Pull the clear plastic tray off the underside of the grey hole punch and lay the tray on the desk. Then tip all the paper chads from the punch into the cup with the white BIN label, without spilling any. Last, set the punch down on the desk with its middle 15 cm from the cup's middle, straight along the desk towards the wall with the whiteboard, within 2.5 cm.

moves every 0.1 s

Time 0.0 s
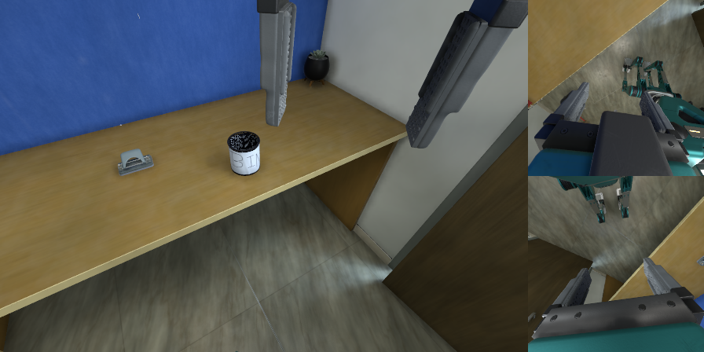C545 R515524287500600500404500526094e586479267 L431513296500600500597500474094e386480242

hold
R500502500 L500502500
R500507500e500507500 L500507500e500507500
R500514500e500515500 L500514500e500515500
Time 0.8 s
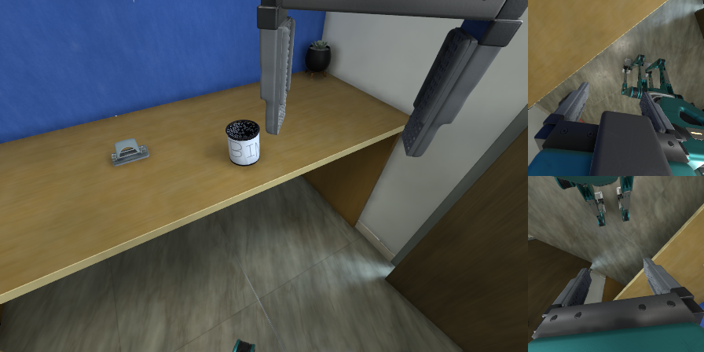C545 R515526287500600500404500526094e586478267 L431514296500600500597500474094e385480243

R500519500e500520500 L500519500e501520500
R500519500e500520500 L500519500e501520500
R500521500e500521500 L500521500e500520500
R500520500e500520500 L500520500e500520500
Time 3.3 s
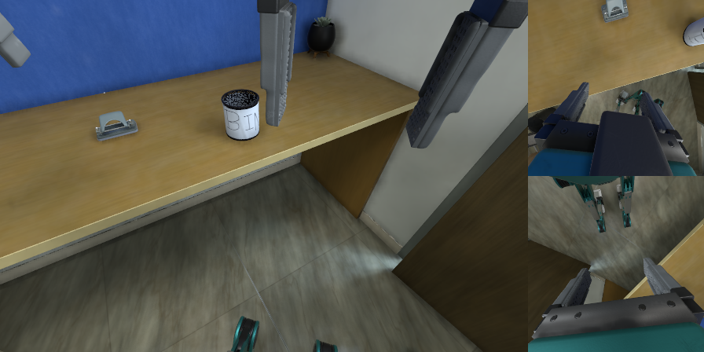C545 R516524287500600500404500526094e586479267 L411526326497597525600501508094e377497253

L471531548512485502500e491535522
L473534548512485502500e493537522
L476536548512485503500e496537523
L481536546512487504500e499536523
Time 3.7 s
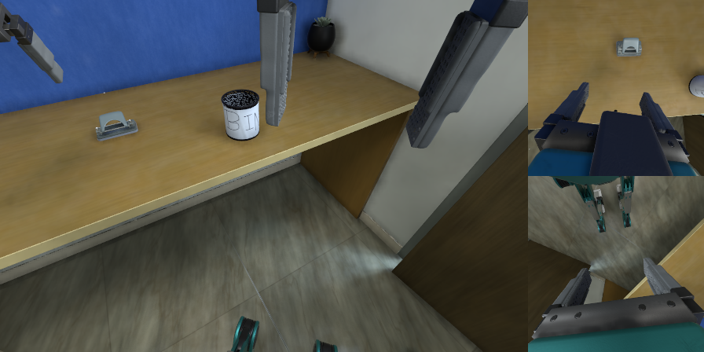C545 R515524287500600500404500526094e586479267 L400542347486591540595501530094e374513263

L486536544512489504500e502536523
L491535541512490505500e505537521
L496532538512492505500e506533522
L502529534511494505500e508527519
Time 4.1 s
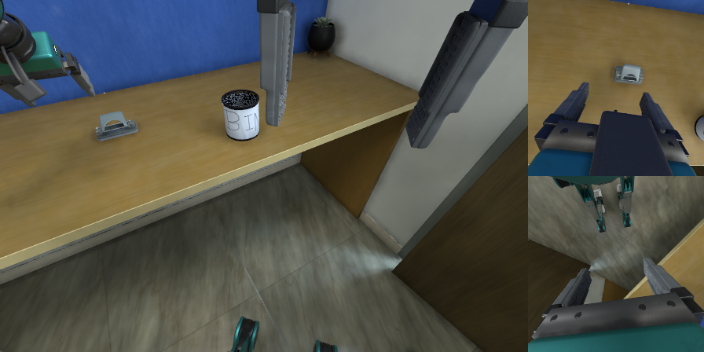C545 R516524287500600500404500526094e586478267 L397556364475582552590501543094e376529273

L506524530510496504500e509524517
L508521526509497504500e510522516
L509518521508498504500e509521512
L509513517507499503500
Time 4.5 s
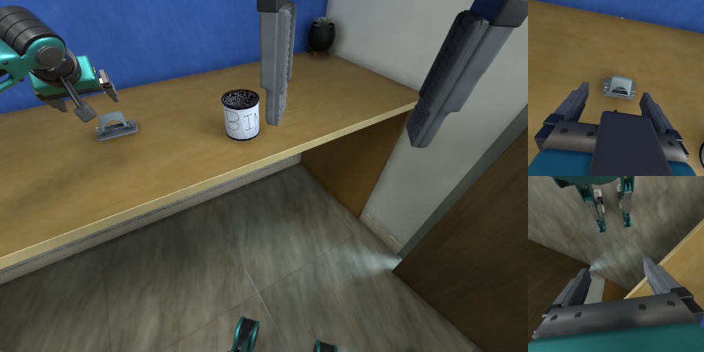C545 R515524287500600500404500526094e586478267 L400565375468573560589500546094e380539280

L508510512506500502500
L506506508504500502500
L503503504
hold
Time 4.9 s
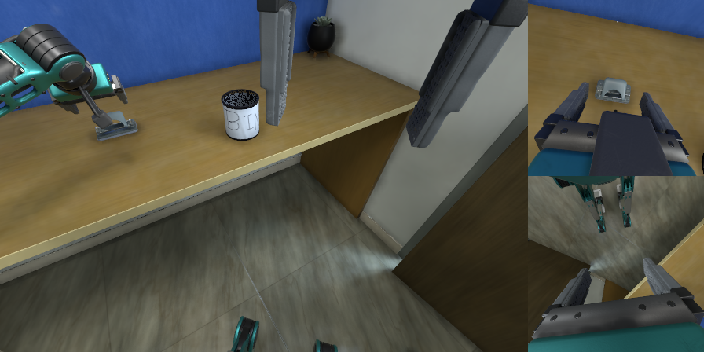C545 R515524287500600500404500526094e586478267 L402567378466570563588500547094e382543282

hold
L499505504500500500484
L497511508
L494516510
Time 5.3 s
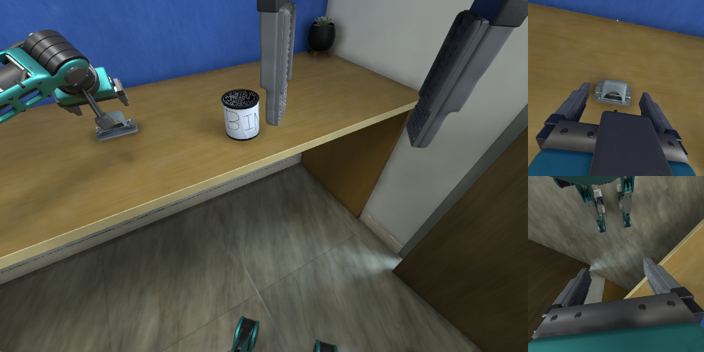C545 R515524287500600500404500526094e586478267 L401570380466570563588500547087e383544283

L494518512
L493520513
L493520514
L493517513
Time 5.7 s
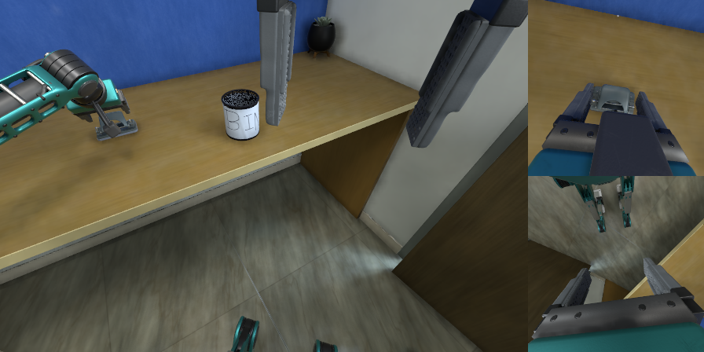C545 R515524287500600500404500526094e586478267 L398579386466570563588500547078e385548285

L495514511
L496510508
L497507505
L498503503
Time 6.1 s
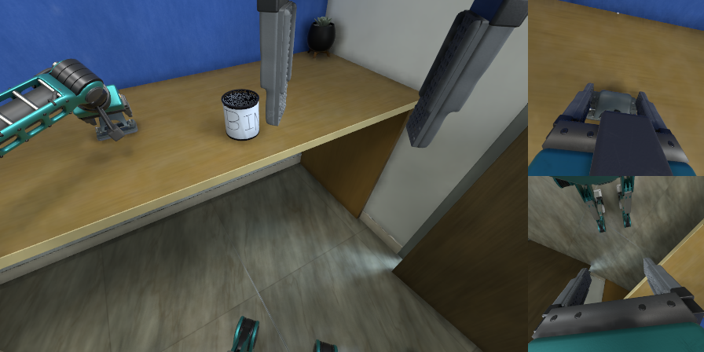C545 R515524287500600500404500526094e586478267 L396583389466570563588500547078e387551287

hold
hold
L501500500500500500460
L500500500500500500460
L500500500500500500460
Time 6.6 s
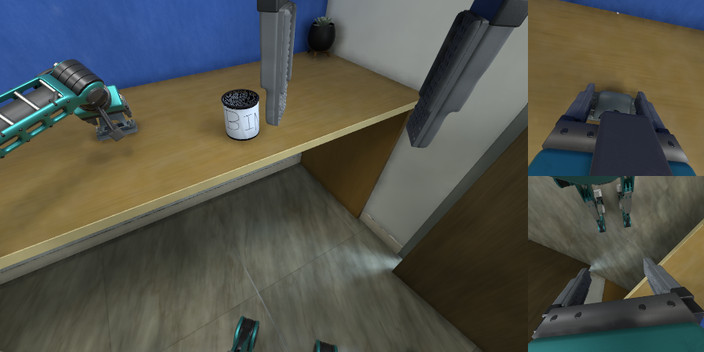C545 R516524287500600500404500526094e586479267 L397583390466570563588500547069e388551287

L500500500500500500460
L500500500500500500460
L500500500500500500490
L500499500500500500490
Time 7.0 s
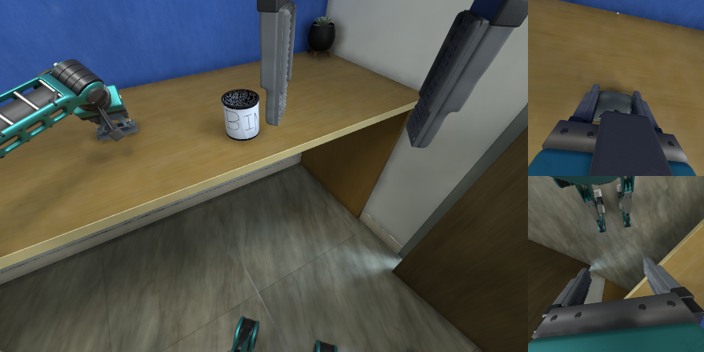C545 R515524287500600500404500526094e586479267 L397583390466570563588500547059e388551287

L500494500500500500490
L500488500
L500480500
L500476500
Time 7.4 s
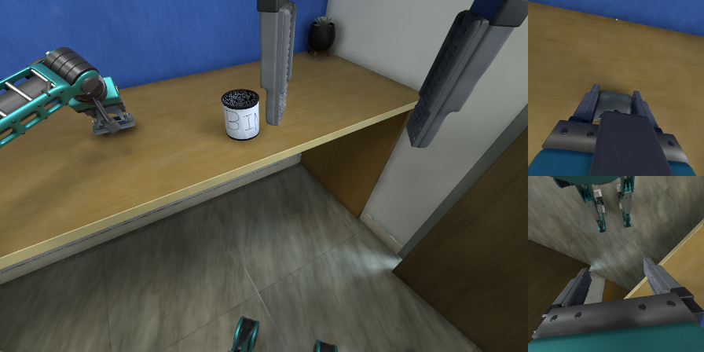C545 R515524287500600500404500526094e586479267 L397577390466570563588500547059e387550287

L500484500
L500494499
hold
hold
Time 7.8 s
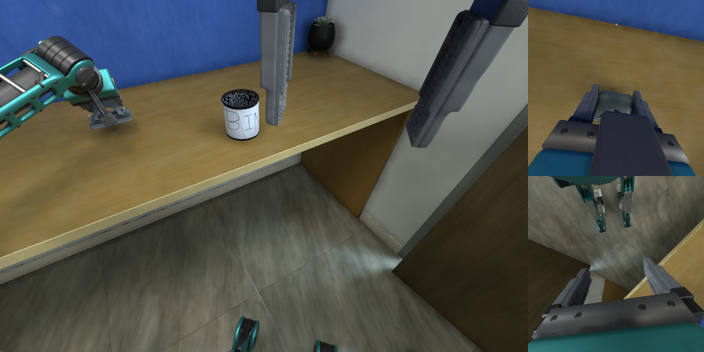C545 R515524287500600500404500526094e586479267 L397574389466570563588500547059e387549288

R498499504499502502500 L504494499497504506500
R495497508499505503500 L507488497494508512500
R494497510498506504500 L509486496494510515500
R493496510498506505500 L509487496494510515500
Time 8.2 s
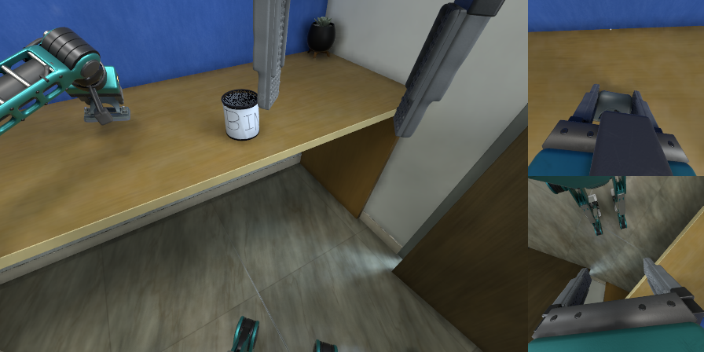C545 R513523291495600498406496533094e585479268 L400569388461568562592520535059e388547289

R493496511498506505500 L510487497494509515500
R493496511498507505500 L510487497495509516500
R493497511498507505500 L510488496496509516500
R493497512498507506497 L509488496496509516500
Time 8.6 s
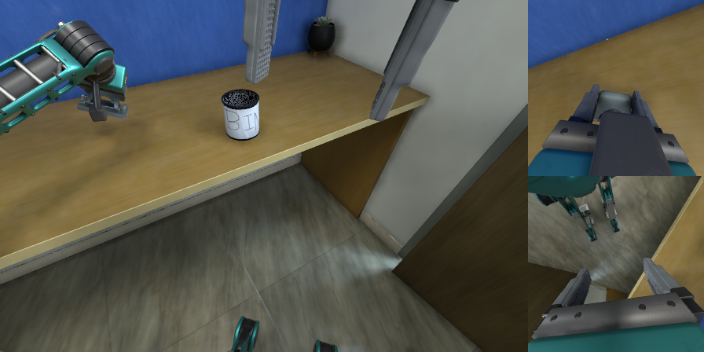C545 R510521296487599496410490543094e584481270 L404564386454562563588544520059e390546292

R492496513498508506500 L510488497497509516500
R492495513498508506496 L510488497497509516500
R492496513497508506500 L510489497498509516500
R491496513497508507500 L511489497499509516500
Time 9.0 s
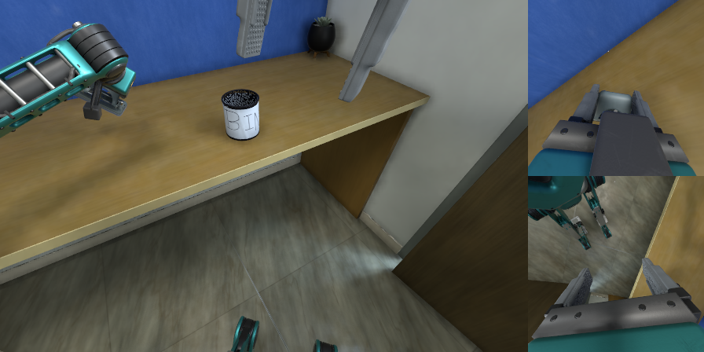C545 R507520302477597494418484554090e583482272 L408559385449552568576565507059e390545293

R491496514497509507500 L510489497499508517500
R491495514498509507500 L510489497499508517500
R491495514498509507500 L512490497500508516500
R491495514497510507497 L512490497501508517500
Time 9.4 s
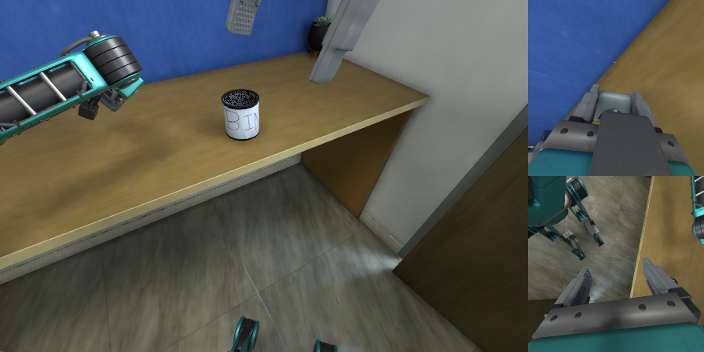C545 R503517308466594494428478566090e582484274 L413554384446539574557582498059e390545293

R490496515497510508500e497502503 L512490497501508517500e498495500
R490496516497510508500e497502503 L512490497501508517500
R490495516497510508500 L512490497502508517500
R490496516497510508500 L512491497503507517500
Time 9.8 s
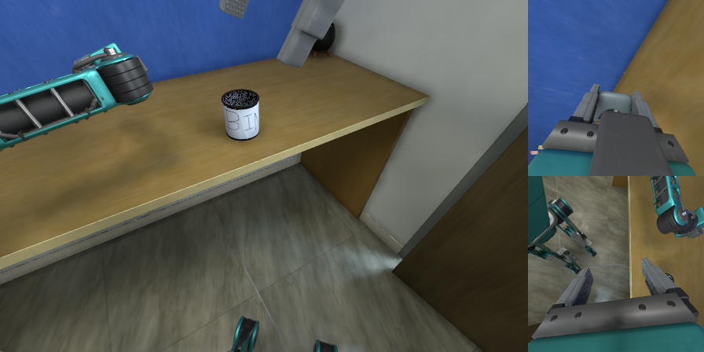C545 R498515315454589495442474577087e581486275 L419550382447523582533594495059e390544293

R489496516497511508500 L513492497503507517500
R489496516497511508500 L513492496503507517500
R490496516497511508500 L513492496504506518500
R490496517496511508497 L514492497505506518500
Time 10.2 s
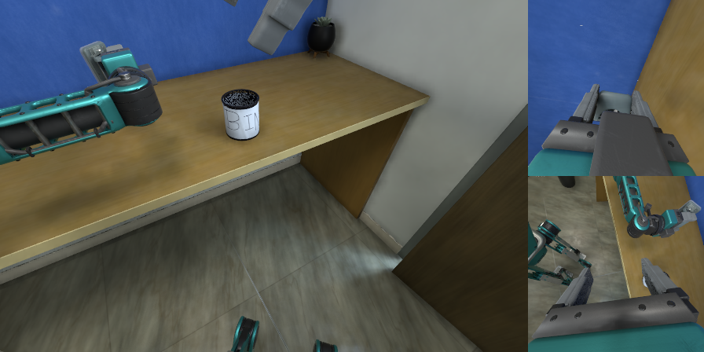C545 R494514322443582500459472587087e580488277 L425546381452504587506600498059e389544292

R489496517496511508500 L515492497505506517500
R489497517497511508500 L513492496505505517500
R490497517497511509500 L514493495506505517500
R490497517497511509500 L515493496506505517500
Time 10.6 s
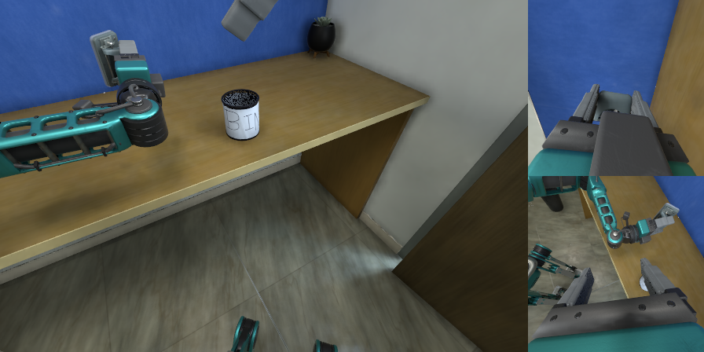C545 R489512330433574505478473594084e578490279 L431543379460485591480598507059e389545292

R490497517497511508500 L515494496506505517500
R490498516497511508500 L514494495507504517500
R489499516497511508500 L515494495507504517500
R489499516497510508497 L515495495507504517500
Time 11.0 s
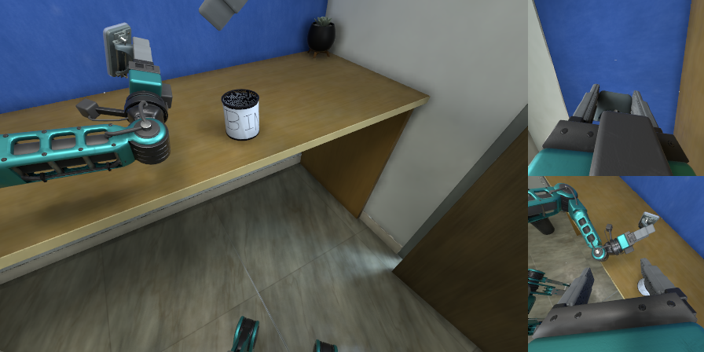C545 R484511337426566514497477597084e577492281 L438540377472467590456588519059e389546292

R490499516497510508500 L515495495508503517500
R491499516497511508500 L515495495508503517500
R490500515497511508500e497500501 L516496495508503517500
R489501514497510508500e496500502 L515496494508502517500
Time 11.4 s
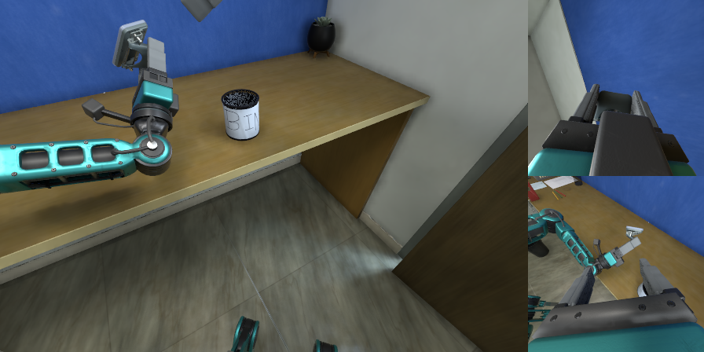C545 R480511344422558523515482597081e575494282 L444539375487451586436571531059e390547292

R490501514497509508500 L515496494508502517500
R491502514497509507500 L516496495508502517500
R491503514497509507497 L516497495509502517500
R491503513498509507500 L516498494509501516500e501497503
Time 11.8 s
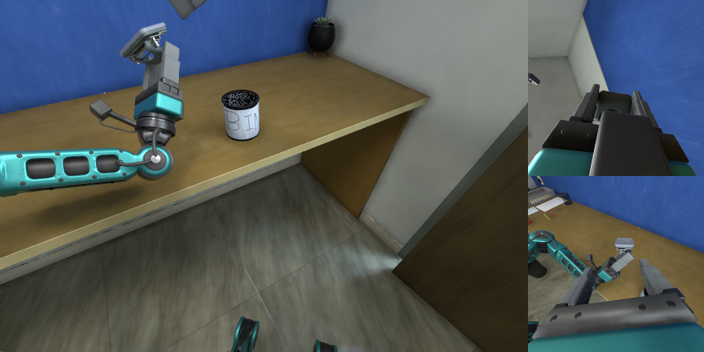C545 R475513350419550531530490595081e573495283 L451538372504439579422547540058e390547292

R492504512498509506500 L515498494509501516500
R492505511497508506500 L515497494509501517500
R491505510497508506500 L515498494508501517500
R491507509498507505500 L515499494508501517500
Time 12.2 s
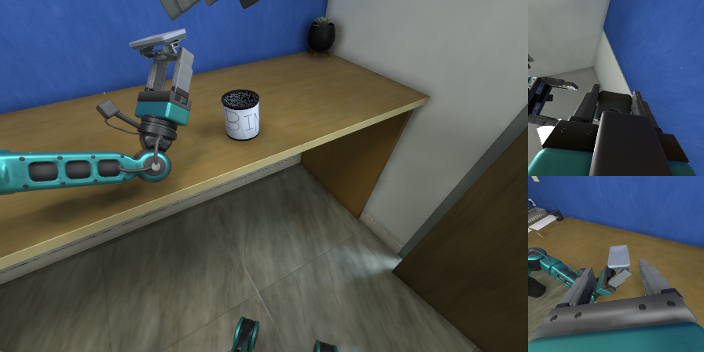C545 R472515355419545539542497591078e571496284 L458537369522432570414520546058e390546292

R492507508499506504500 L515499494509501516500
R493508508499505504497 L515499495509500516500
R492509506499503503500 L515500495509500516500
R493509504499501501497 L513500495508501515500
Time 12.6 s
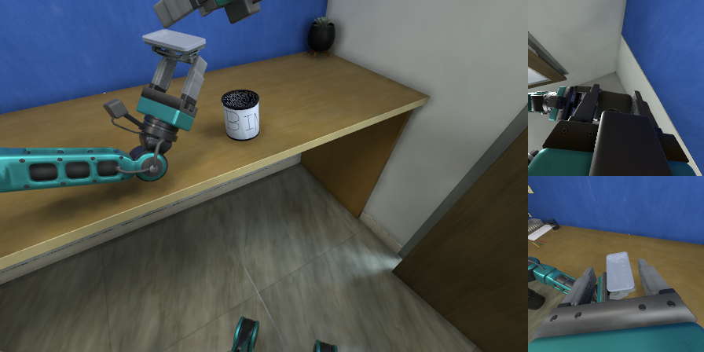C545 R468519358420541543547500588075e568497285 L465537367539431560412492547058e390545293

R496505503 L507500497505500509500
hold
hold
L500499500
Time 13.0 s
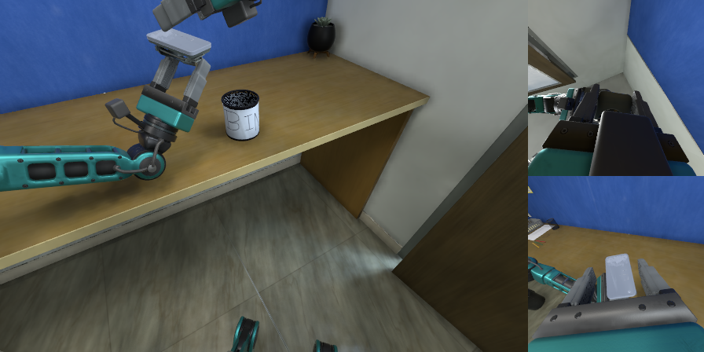C545 R467519359420542543547501588075e566498286 L466537366542431559413486547058e390545293

R500500500
hold
hold
R497505502501500499500
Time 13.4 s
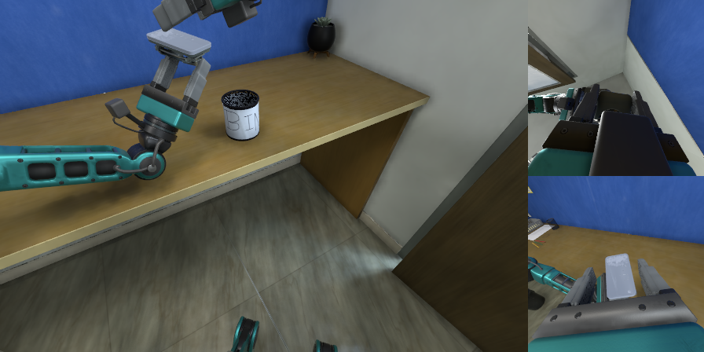C545 R467520359420542543547500588075e566498286 L466537366542431559413486547058e390545293

R494510504502501499500
R492513505
R491514505
R492512505
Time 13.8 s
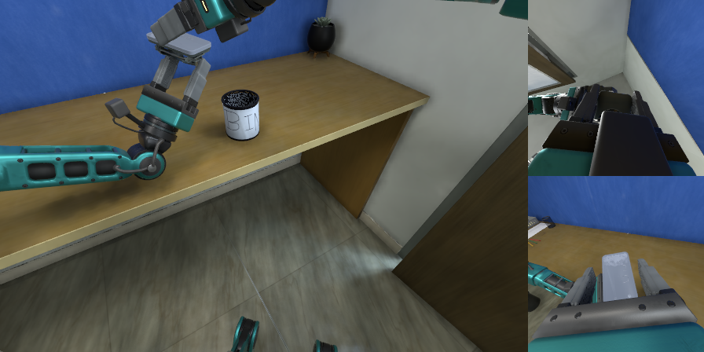C545 R464525361421542544548499588075e563501287 L466537366542431559413486547058e390545293

R495508504
R498504501
R499502500
R500500500
R500500500500500500460
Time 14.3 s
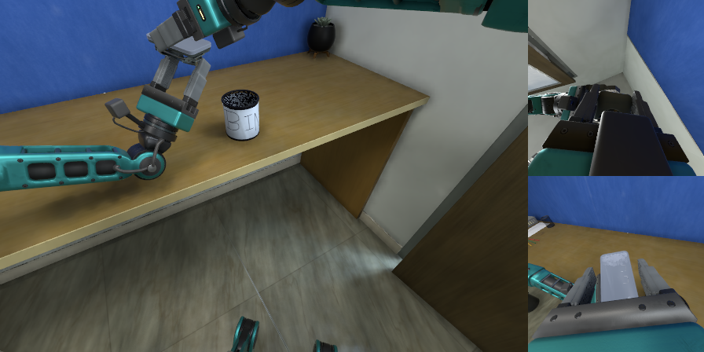C545 R463527362421541544548499588075e561502288 L466537366542431559413486547058e390545293

R500499500500500500460
R500500500500500500460
R500500500500500500460
R500500500500500500460
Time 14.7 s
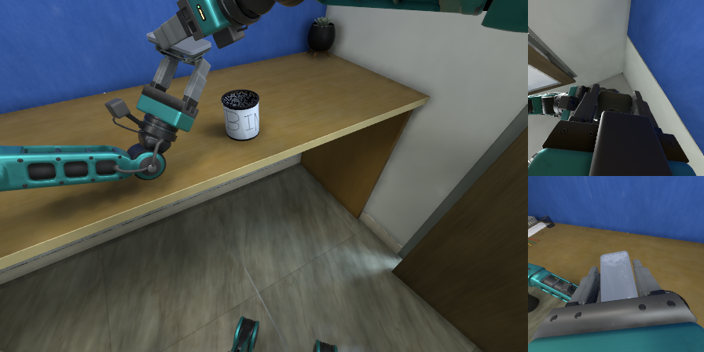C545 R463527362421541544548499588057e561502288 L466537366542431559413486547058e390545293

R500500500500500500460
R500499500500500500490
R501498500500500500490
R501497500500500500490
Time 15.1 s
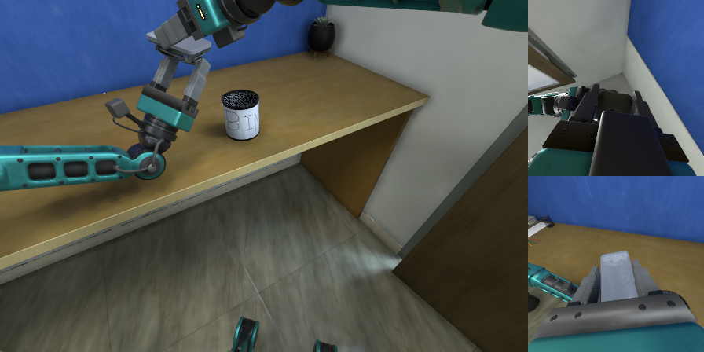C545 R463527362421542544548499588056e561502288 L466537366542431559413486547058e390545293

R501495500
R501492499
R501488499
R501490499
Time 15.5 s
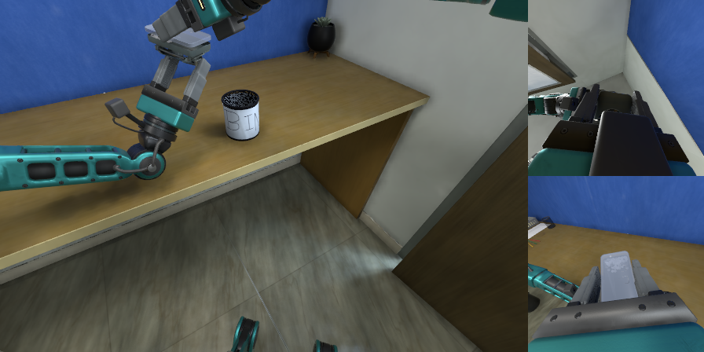C545 R463524361421541544548498588056e561501287 L466537366542431559413486547058e390545293

R501494499
hold
hold
hold
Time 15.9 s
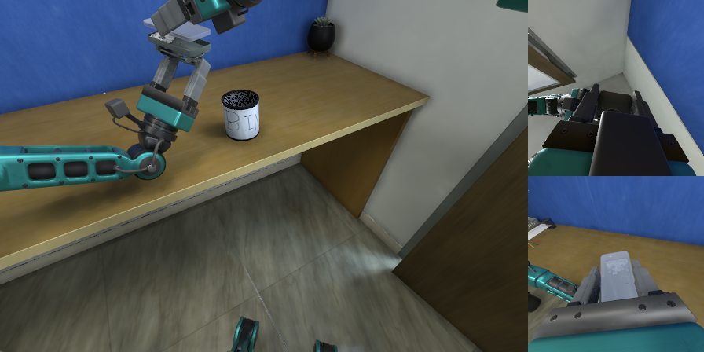C545 R463522361421542544548499588056e561500287 L466537366542431559413486547058e390545293

hold
hold
hold
R505497497 L498499507500500501500
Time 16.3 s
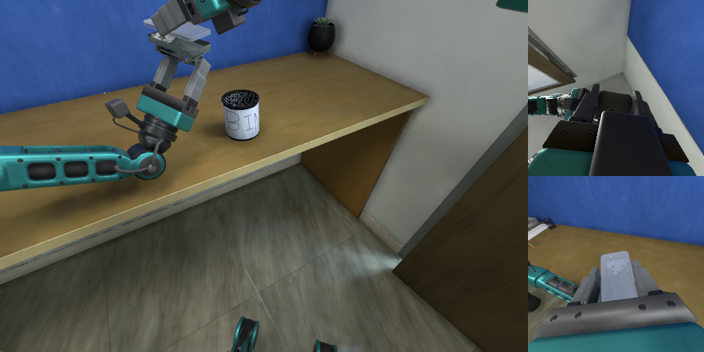C545 R463522361421542544548499588056e561500287 L466537366542431559413486547058e390545293

R512495495 L497497516500498502500
R519495493500502499500 L496496523501497502500
R524497494499505498500 L495496527501496502500
R531500498497509498500 L495496529501496502500
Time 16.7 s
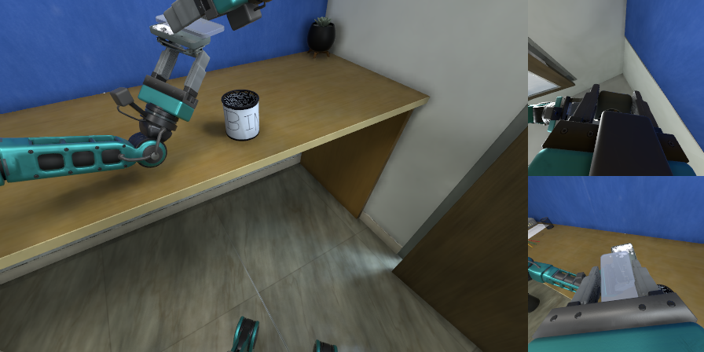C545 R471520359423543547551498586056e568494284 L464535376542431559411483543058e392545295

R537506504497511498500 L496496529501495503500e512499513
R540514512497511497500 L498497526501495503500e511498512
R540522519496511497500 L500498521500495502500
R538527523497511497500 L501498517500496502500
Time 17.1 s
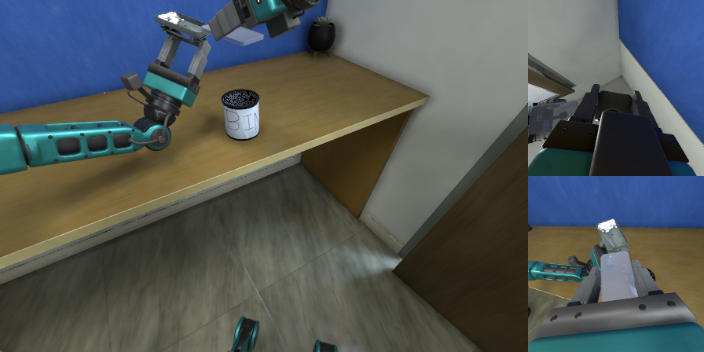C545 R488526363433548557565501576056e575488279 L463534387540432561409479537058e397545300

R536529525498510497500 L502497514501497502500
R533531525498509498500 L502498511501497502500
R531534526498508498500 L503499509500497502500
R529535525498508498500 L503499507500497501500
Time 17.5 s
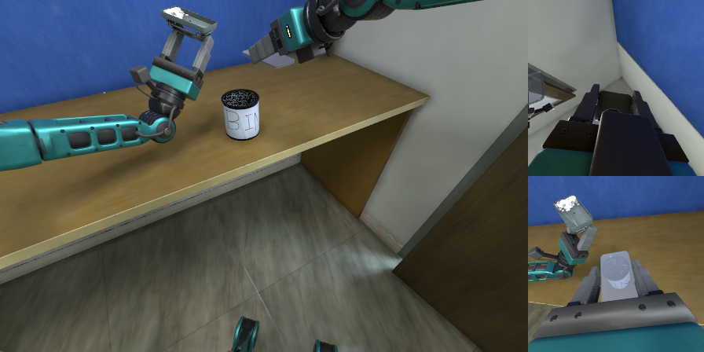C545 R503539374443552564575501566056e576494282 L464533392540433562409476532058e400545303

R527536524498507498500 L504499505501497501500
R525537524498506498500 L504500504501498502500
R524539524499506499500 L505500504500498502500
R522540522499505499500 L505499503500498501500
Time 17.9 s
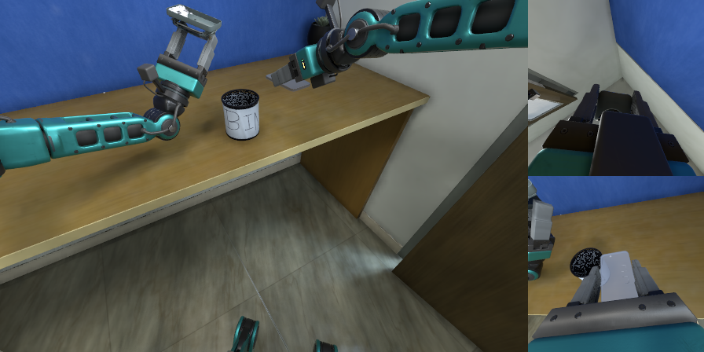C545 R514556385451555567581501559056e576506286 L466533394539433563408473529058e402546304

R520541520499505499500 L505499502500498501500
R517540518499504499500 L505499502500497501500
R513538515500502499500 L505499501501498501500
R510535511 L505500500501499501500
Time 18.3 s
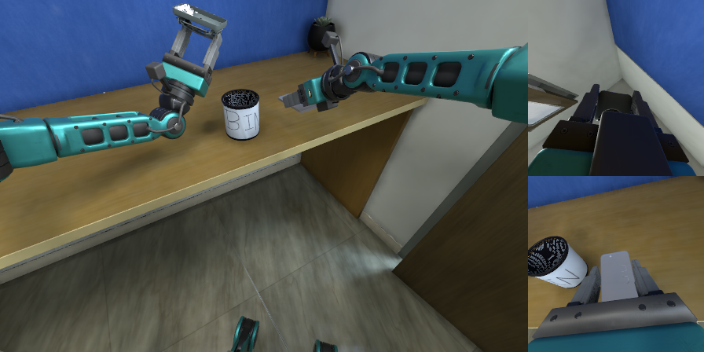C545 R522574393455557569584500554056e574523290 L468533395538433564407472525058e404546305

R507531508 L504500500500499501500
R504526505
R503522502500501500500
R501516501
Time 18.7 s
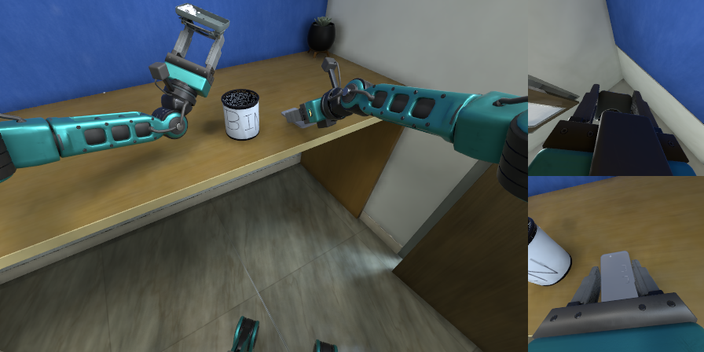C545 R524586395456557569584500554056e571534290 L469533395538434565407471524058e404546305

R500510501
R500505500
hold
R500501500
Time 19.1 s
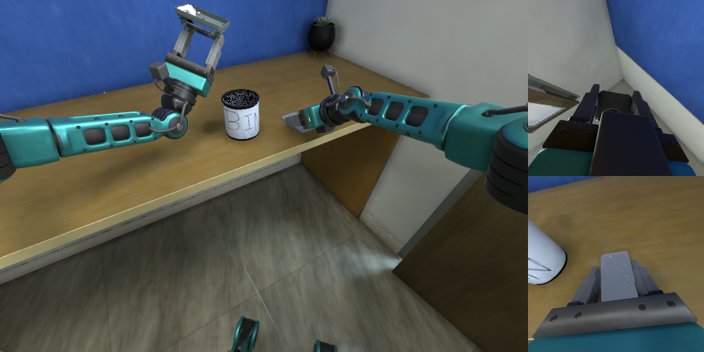C545 R524589396456557570584500554056e569537290 L469533395538434565407471524058e404546305

R500501500
R500501500500500500516
hold
hold
hold
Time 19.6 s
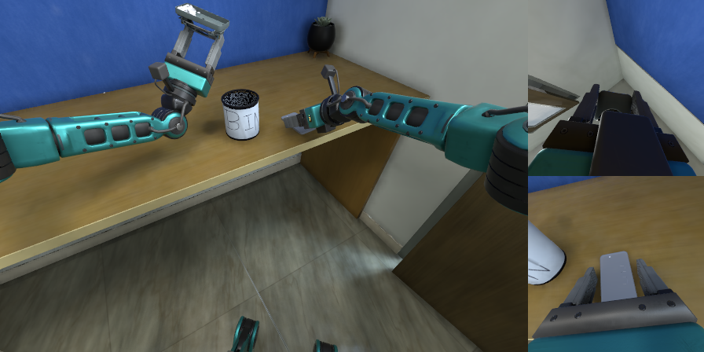C545 R524589396456557570584500554072e569537290 L469533395538434565407471524058e404546305

R498500499 L500500500501499501500
R500493498 L500503499502499506500
R502484496500500500522 L499506499502499511500
R505476494 L498508499503498511500
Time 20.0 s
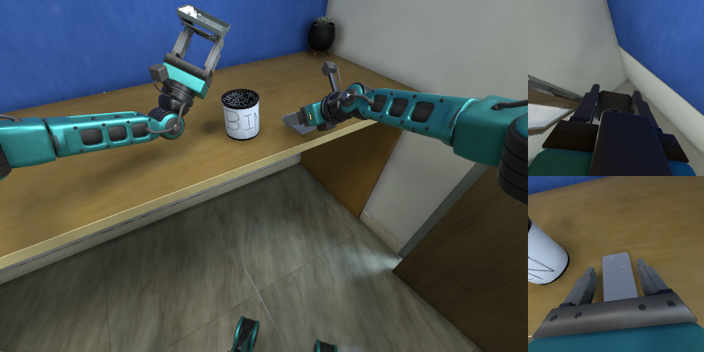C545 R524585395456557570584500554072e572533290 L469534395543436564410462522058e403546305

R505472492 L500510499503498509500
R507468490e517463494 L500512500502499508500
R509466487e517461493 L500511499501499508500
R509468486 L500510499501499508500
